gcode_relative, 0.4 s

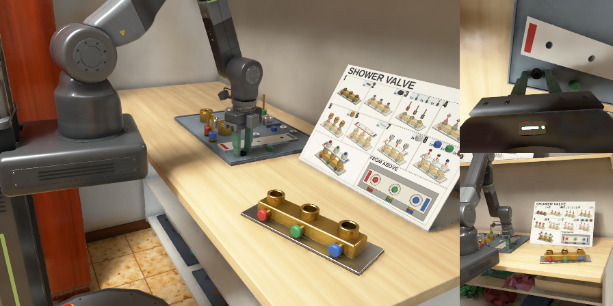R 465 40 825, 0 0 -100, 89 45 0, 37. Base. Camera 53 -951 1258, 33 86 -38, 94 -34 2

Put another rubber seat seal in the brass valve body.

G91 G1 X0.0 Y0.9 Z0.1 A0.0 B0.0 C0.0 S20.2
